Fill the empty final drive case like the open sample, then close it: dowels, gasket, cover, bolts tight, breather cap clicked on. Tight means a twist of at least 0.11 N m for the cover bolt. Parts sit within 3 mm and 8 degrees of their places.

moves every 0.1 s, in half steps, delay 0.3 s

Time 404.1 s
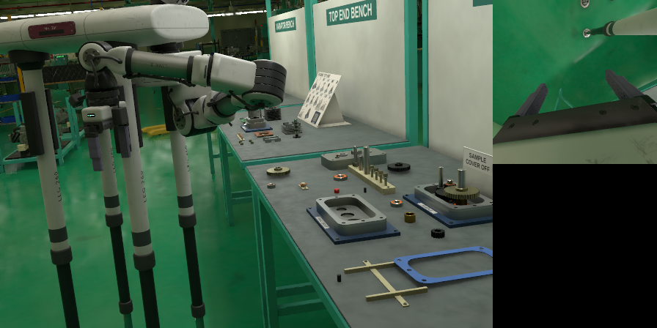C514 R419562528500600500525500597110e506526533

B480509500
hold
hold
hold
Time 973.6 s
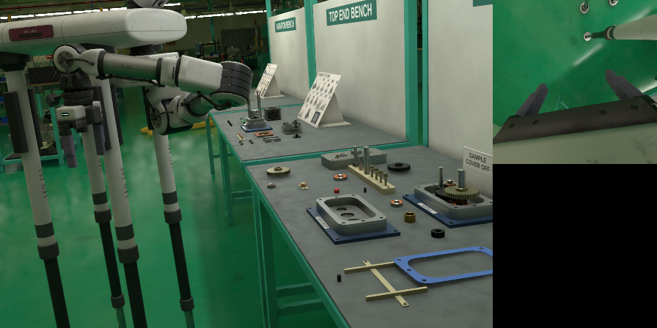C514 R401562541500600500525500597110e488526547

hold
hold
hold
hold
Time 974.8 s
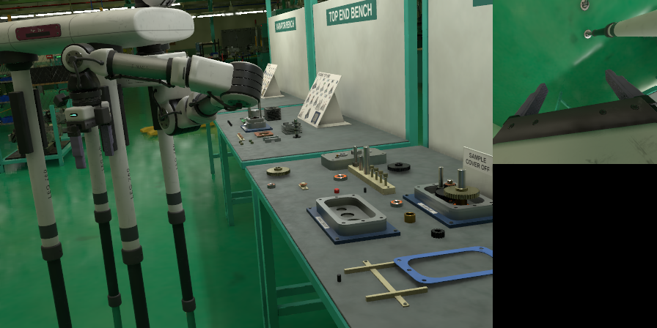C514 R405562539500600500525500597110e491526544

hold
hold
hold
hold
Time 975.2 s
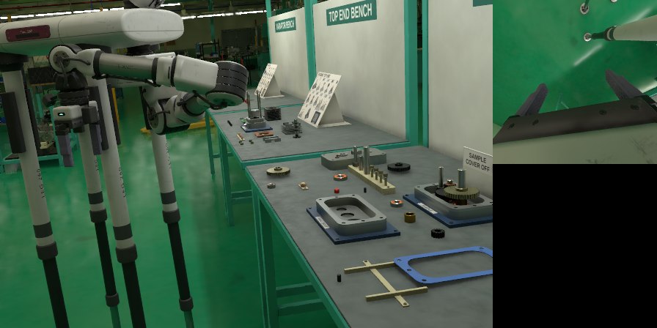C514 R399562542500600500525500597110e486526547

hold
hold
hold
hold
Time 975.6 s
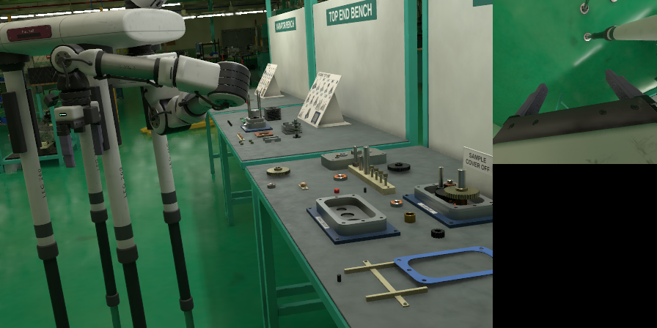C514 R399562542500600500525500597110e486526547

B505499500
B515497500
B523495500
B521495500
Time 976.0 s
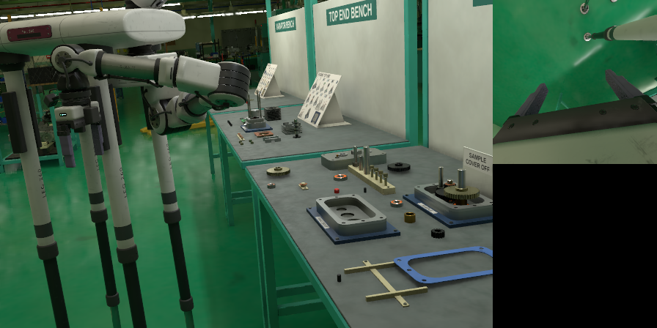C514 R399562542500600500525500597110e487526547

hold
hold
hold
hold
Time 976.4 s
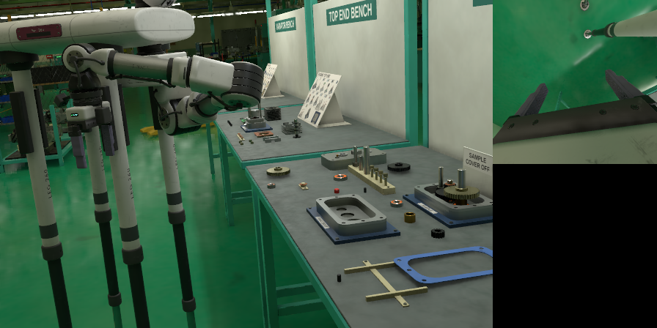C514 R408562537500600500525500597110e494526543

hold
hold
hold
hold
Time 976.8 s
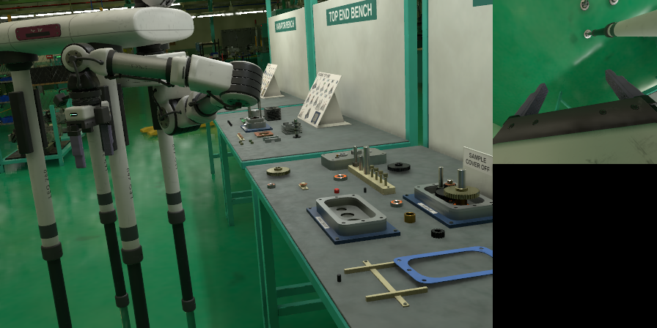C514 R406562538500600500525500597110e494526543

hold
B505498500
B515493500
B523490500
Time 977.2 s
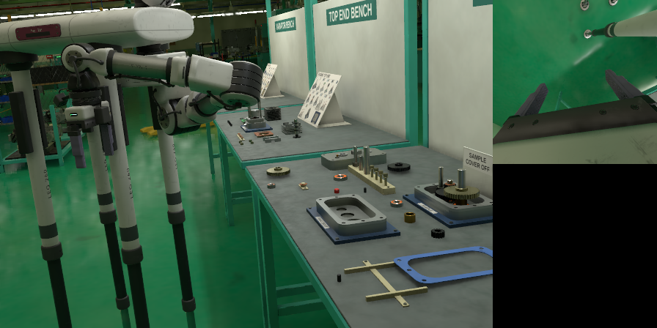C514 R406562538500600500525500597110e494526543

B520491500
B510495500
hold
hold
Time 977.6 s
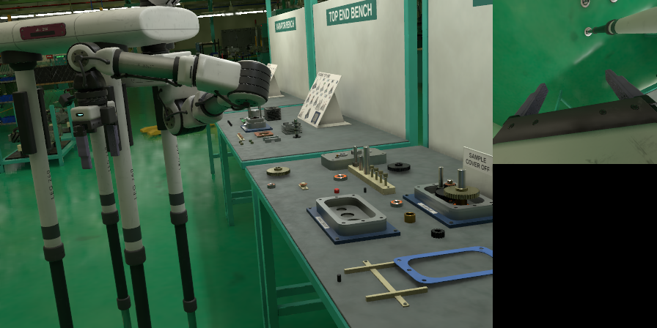C514 R412562533500600500525500597110e498526540

hold
hold
hold
hold
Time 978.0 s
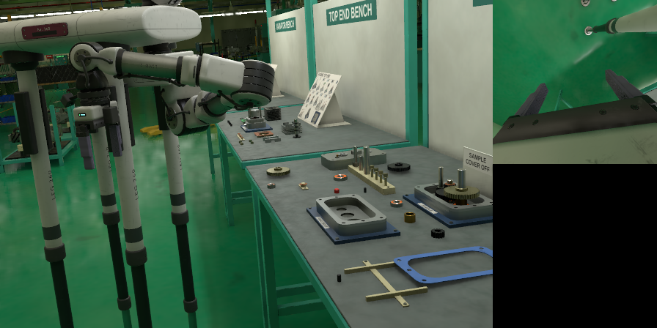C514 R413562533500600500525500597110e500526538

B495502500
B485506500
B478509500
B481508500
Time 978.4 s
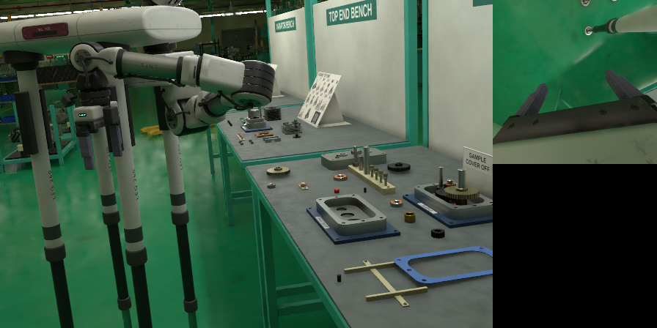C514 R413562533500600500525500597110e500526538

hold
hold
hold
hold
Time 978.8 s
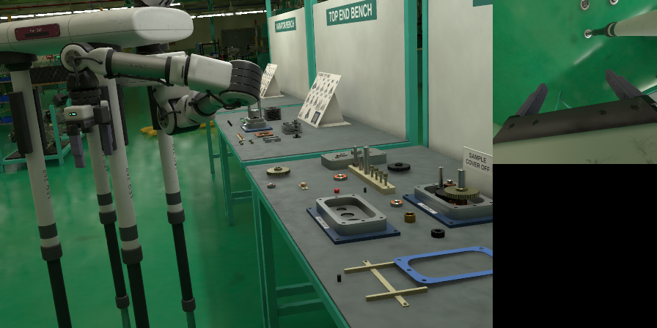C514 R406562538501600500525500597110e494526543

hold
hold
hold
hold
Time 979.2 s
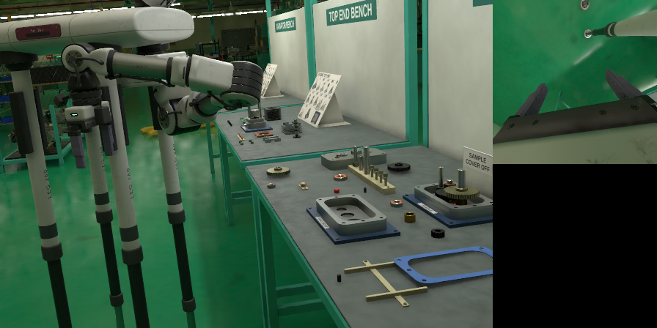C514 R407562537500600500525500597110e494526543

hold
B494502500
B484504500
B477506500
B480505500
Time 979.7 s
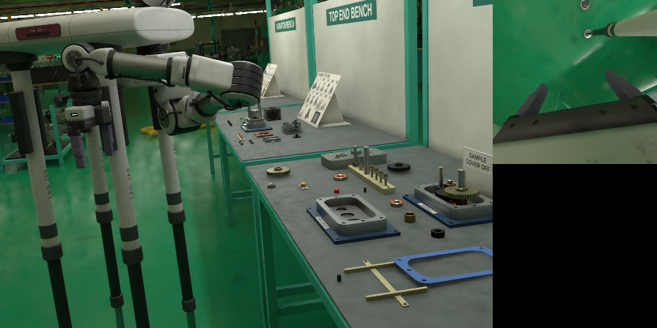C514 R407562537500600500525500597110e493526543

hold
hold
hold
hold
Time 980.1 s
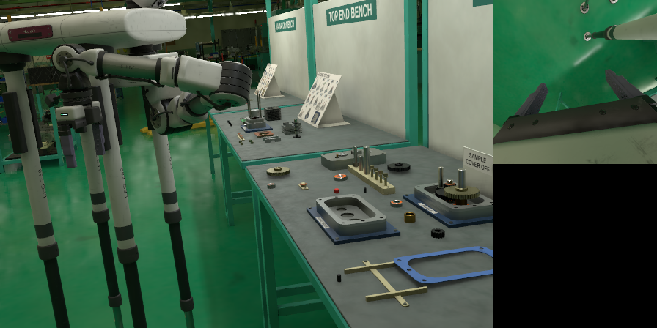C514 R399562542501600500525500597110e486526547

hold
hold
hold
B502499500
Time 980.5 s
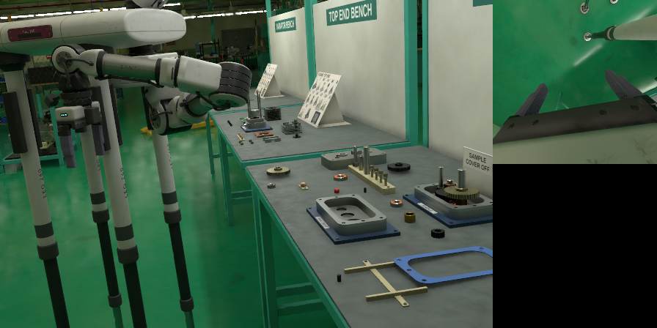C514 R400562541500600500525500597110e487526547

B511497500
B521494500
B523493500
B513496500
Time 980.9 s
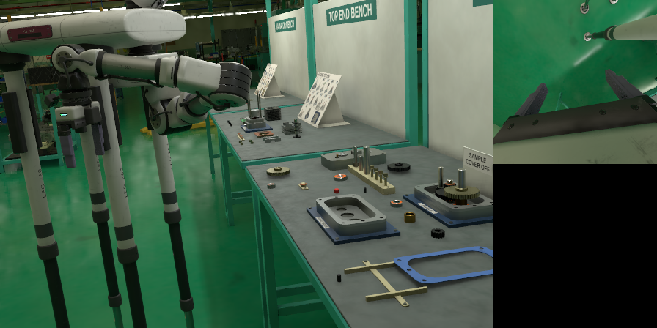C514 R400562541500600500525500597110e488526546

hold
hold
hold
hold
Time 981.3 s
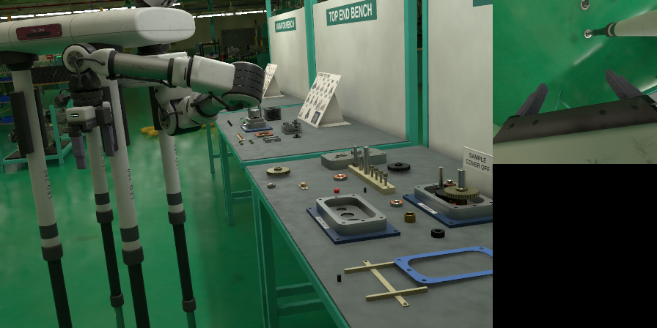C514 R408562536500600500525500597110e494526542

hold
hold
hold
hold
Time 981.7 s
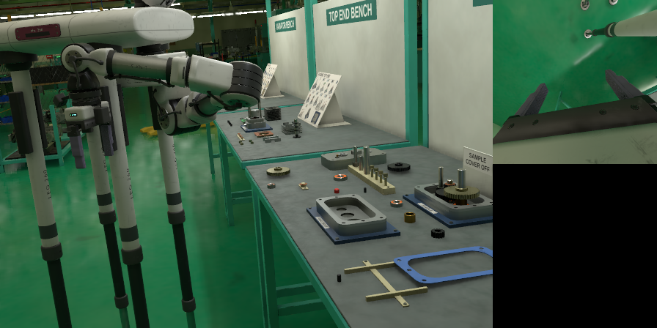C514 R407562537500600500525500597110e494526543

B503498500
B510493500
B518489500
B518489500
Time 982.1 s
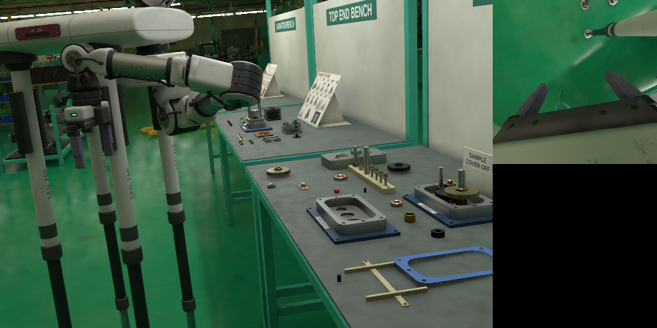C514 R406562537500600500525500597110e494526543

hold
hold
hold
hold
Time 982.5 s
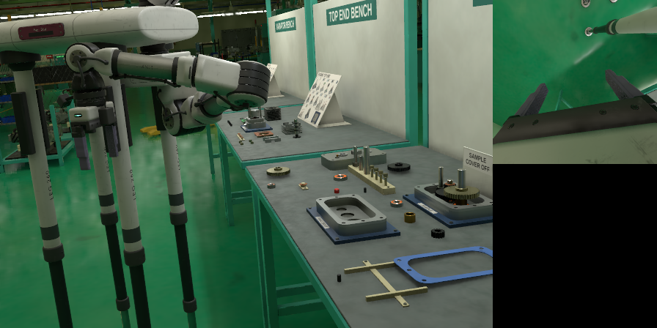C514 R412562531500600500525500597110e499526537

hold
hold
hold
hold
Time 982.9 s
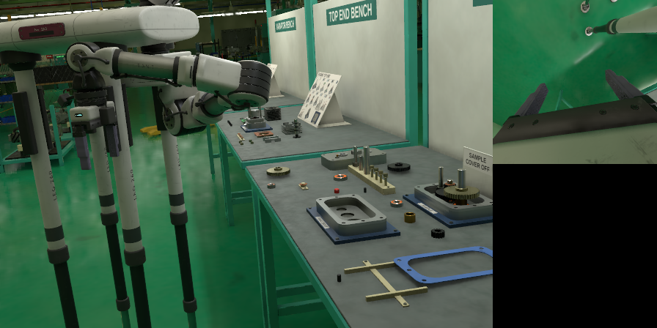C514 R411562532500600500525500597110e499526537

hold
B505499500
B515496500
B524494500
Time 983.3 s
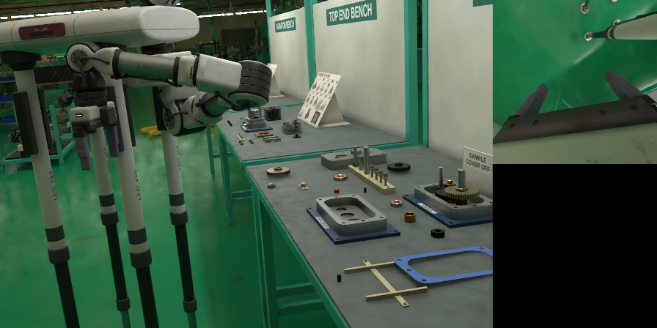C514 R411562532500600500525500597110e499526537

B524494500
B513497500
hold
hold
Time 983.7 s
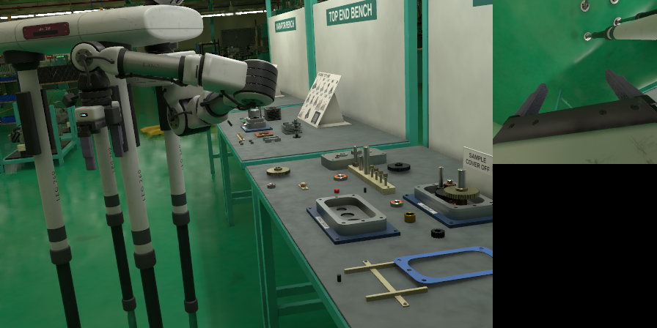C514 R416562529500600500525500597110e503526534

hold
hold
hold
hold
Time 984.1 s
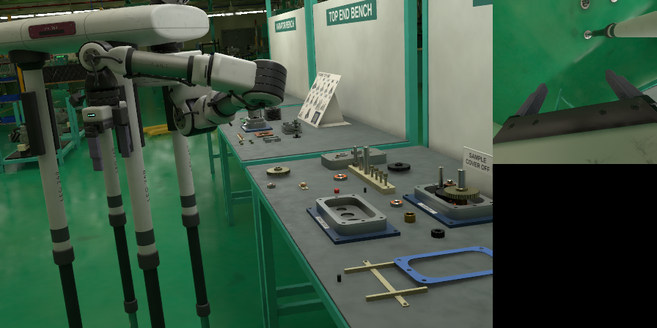C514 R419562528500600500525500597110e506526533

hold
hold
B496501500
B487505500
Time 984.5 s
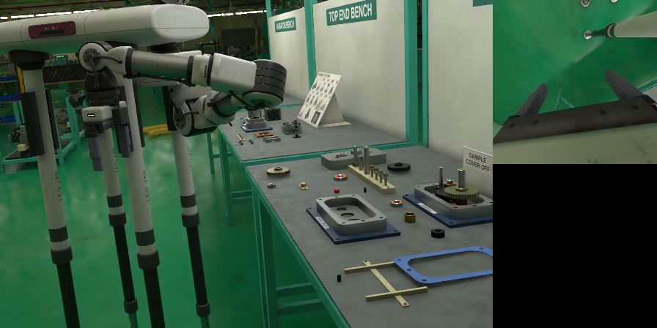C514 R419562528500600500525500597110e506526533

B479508500
B480507500
hold
hold
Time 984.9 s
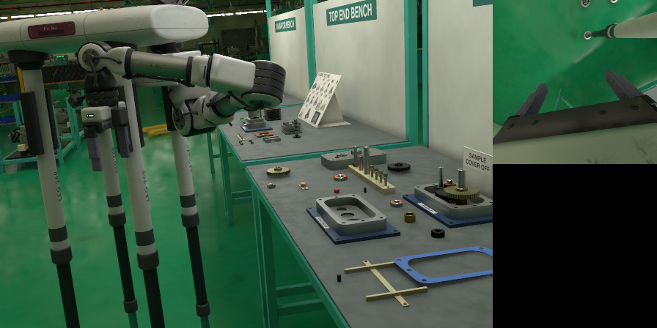C514 R418562528500600500525500597110e505526534

hold
hold
hold
hold
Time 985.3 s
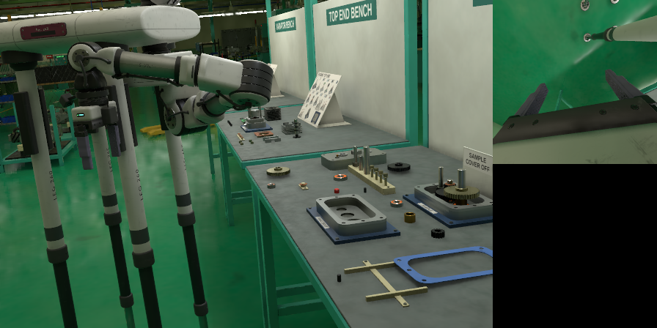C514 R413562532500600500525500597110e500526537

hold
hold
hold
B496502500
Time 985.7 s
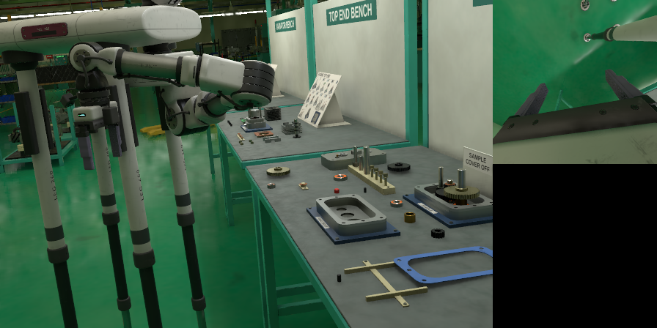C514 R413562532500600500525500597110e500526537

B486506500
B477510500
B478510500
hold
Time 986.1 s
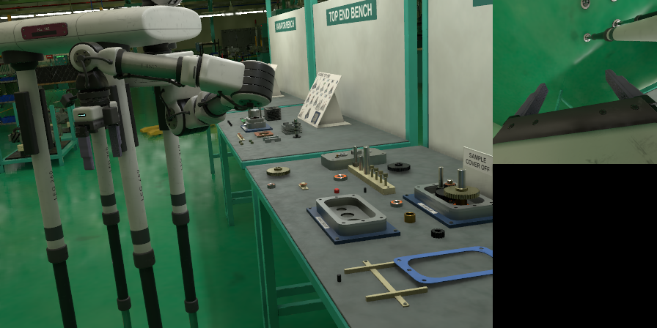C514 R413562532500600500525500597110e500526538

hold
hold
hold
hold
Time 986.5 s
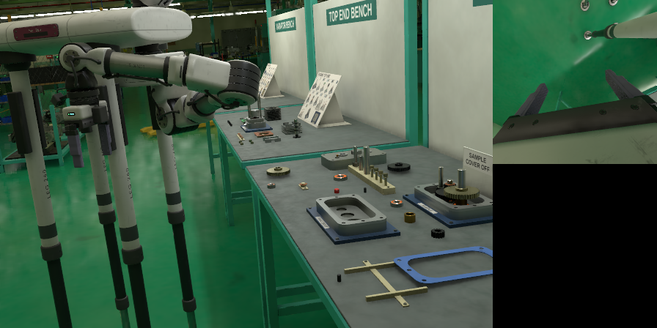C514 R405562538501600500525500597110e493526543

hold
hold
hold
hold
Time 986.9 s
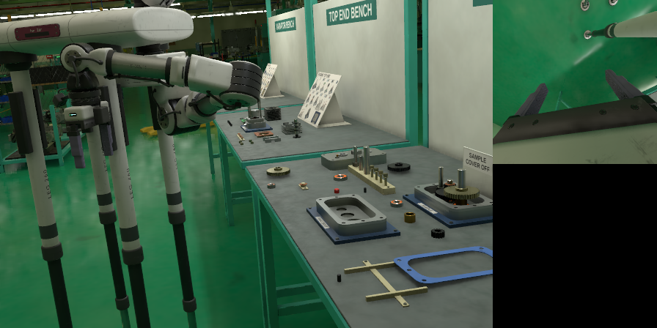C514 R406562537500600500525500597110e494526543

B504498500
B514494500
B521491500
B520492500
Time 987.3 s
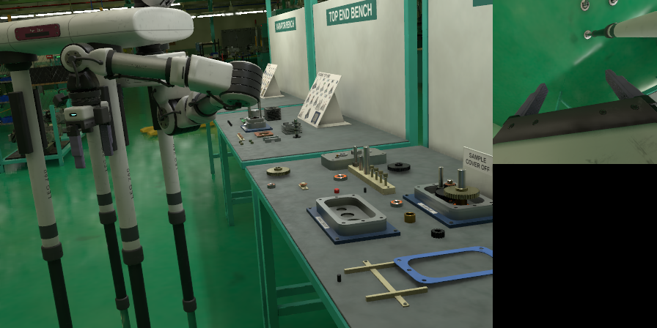C514 R406562537500600500525500597110e494526542

hold
hold
hold
hold
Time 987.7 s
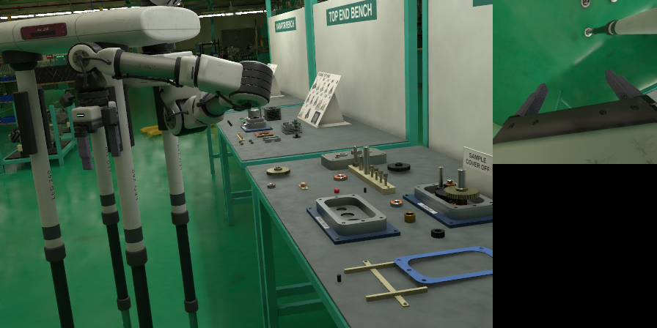C514 R413562532500600500525500597110e500526538

hold
hold
hold
B498501500
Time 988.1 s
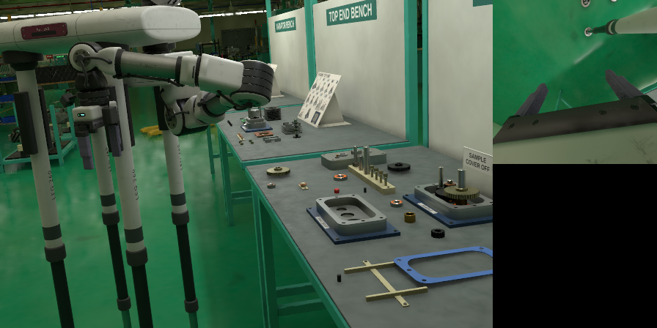C514 R413562532500600500525500597110e500526538

B491504500
B481508500
B478509500
B485506500
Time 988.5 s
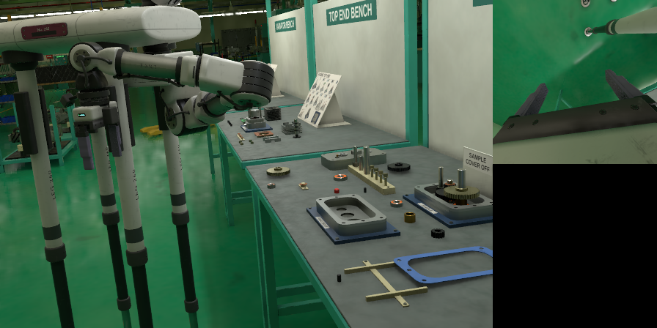C514 R412562533500600500525500597110e499526539

hold
hold
hold
hold
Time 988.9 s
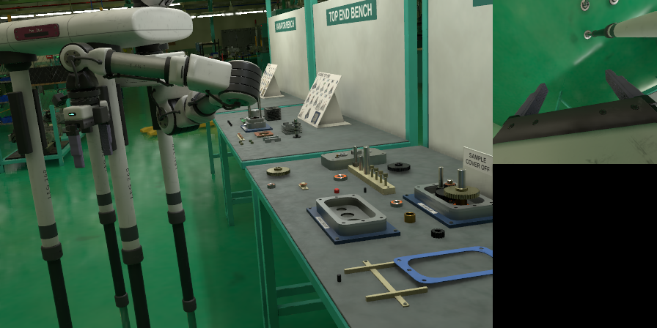C514 R405562538501600500525500597110e493526543

hold
hold
B498501500
B490503500
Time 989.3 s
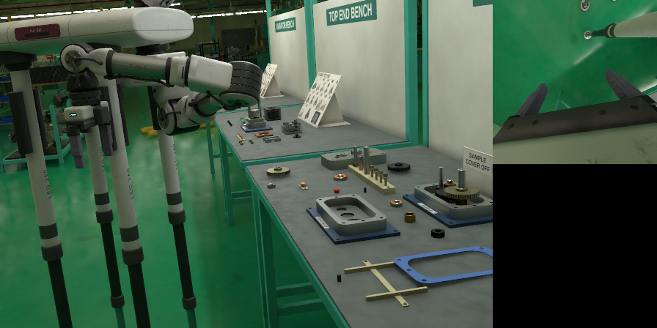C514 R406562537500600500525500597110e493526543

B481506500
B478507500
B486505500
hold
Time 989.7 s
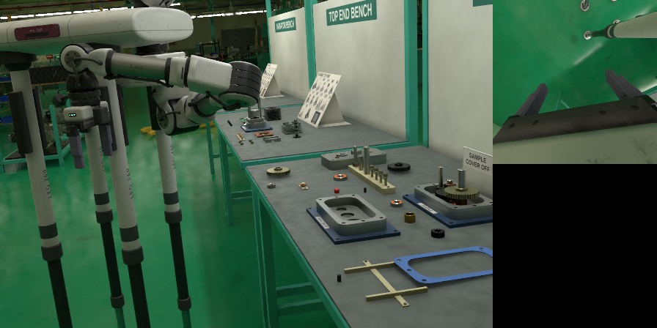C514 R405562538500600500525500597110e492526544

hold
hold
hold
hold
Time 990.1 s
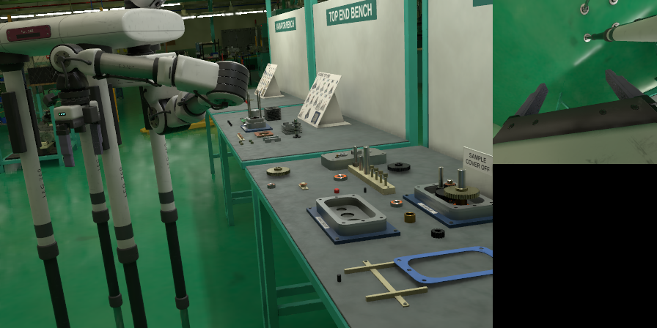C514 R399562542500600500525500597110e487526547

hold
hold
hold
B502498500
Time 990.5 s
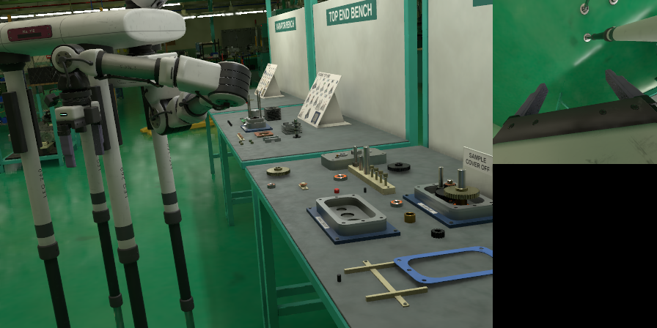C514 R400562542500600500525500597110e487526547

B510492500
B520484500
B526480500
B522482500
B512491500
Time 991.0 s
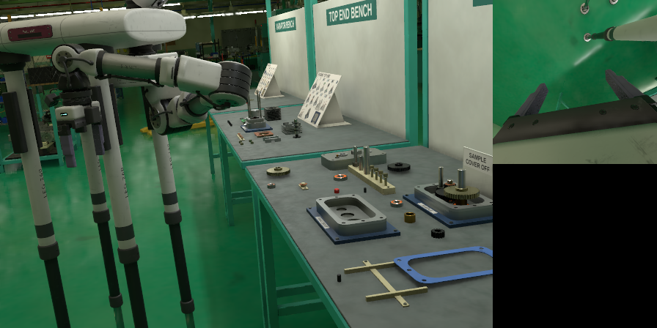C514 R401562539501600500525500597110e490526543

hold
hold
hold
hold
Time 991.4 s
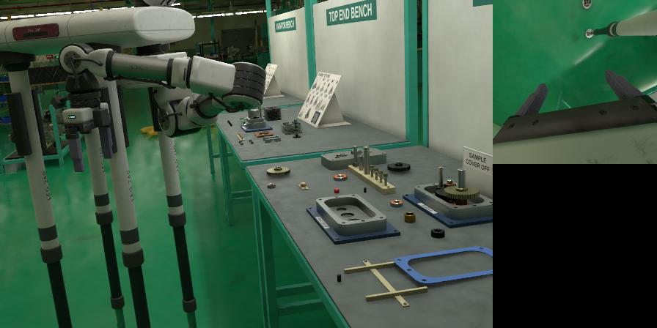C514 R408562531500600500525500597110e495526537

hold
hold
B503499500
B512494500
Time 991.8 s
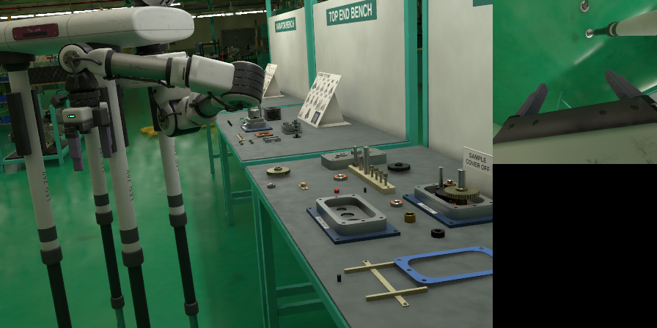C514 R407562531500600500525500597110e495526537

B521490500
B522489500
B514493500
hold
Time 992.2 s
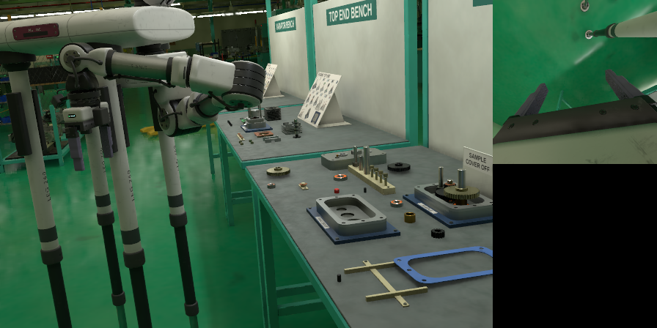C514 R410562530501600500525500597110e498526534

hold
hold
hold
hold
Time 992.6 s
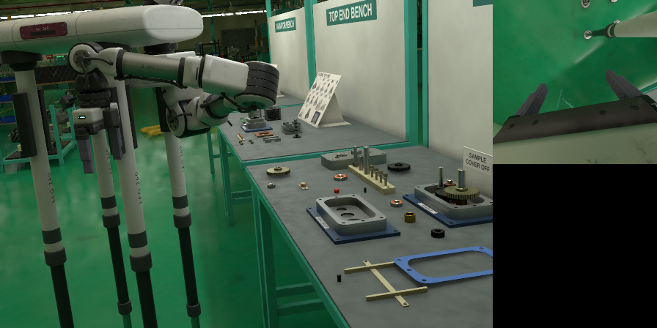C514 R415562525500600500525500597110e502526531

hold
hold
B494502500
B484507500
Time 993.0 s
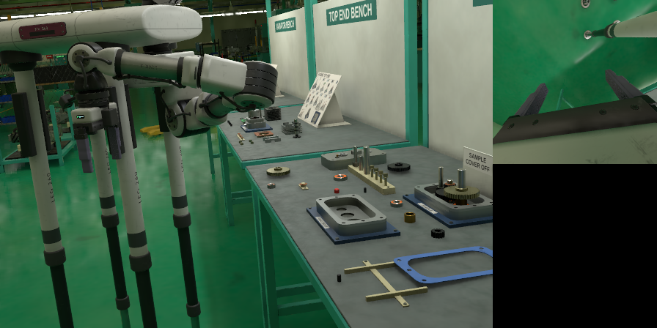C514 R414562526500600500525500597110e501526531

B478510500
B482508500
hold
hold
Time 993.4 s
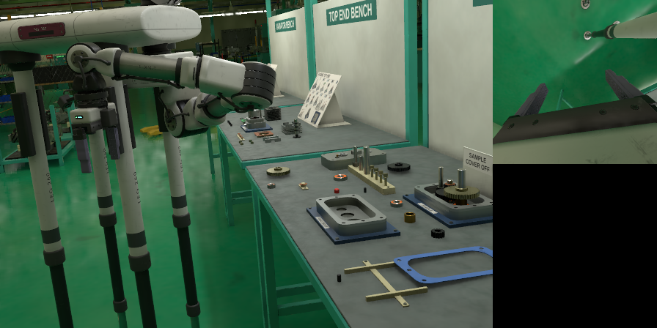C514 R412562527500600500525500597110e499526533

hold
hold
hold
hold
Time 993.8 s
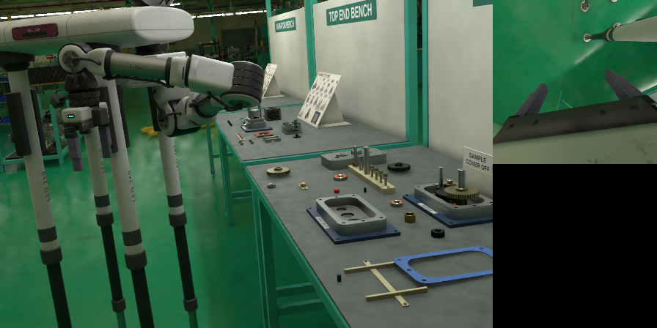C514 R408562531500600500525500597110e495526536

hold
hold
hold
B497505500
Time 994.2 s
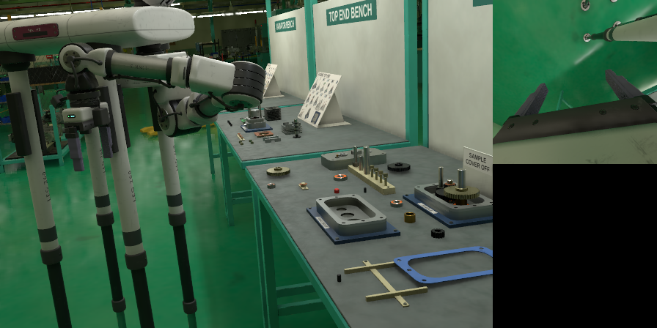C514 R408562531500600500525500597110e495526536

B493513500
B490519500
B491517500
B495509500
hold
